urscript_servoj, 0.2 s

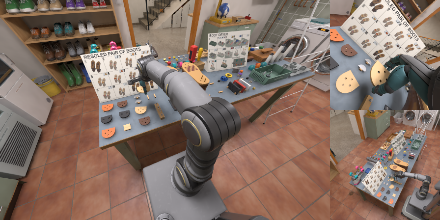R joints -3 0 4 101 -7 42 12, 509 57 157, 1 1 -100, 100 -1 1, 54, tips 13 4 105, 18 70 105, 3 71 105. Torso joints 385. Base. Head -22 50. Camera 11 130 553, 60 -24 -77, -37 -93 0
servoj([-0.0526, -0.0072, 0.0746, 1.7632, -0.1157, 0.7357, 0.2022])
rq_move(85)
set_thumb([0.013, 0.004, 0.105])
set_index([0.018, 0.070, 0.105])
set_middle([0.003, 0.071, 0.105])
set_torso([0.385])
set_base([0.000, 0.000, 0.0000])
set_head([-0.3823, 0.8721])

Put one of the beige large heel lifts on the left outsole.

servoj([0.0215, -0.0416, -0.0089, 1.6815, 0.0214, 0.8435, -0.0266])
rq_move(131)
set_thumb([0.016, 0.032, 0.101])
set_index([0.018, 0.052, 0.102])
set_middle([0.003, 0.060, 0.103])
set_base([0.000, 0.000, -0.0001])
set_head([-0.3824, 0.8709])
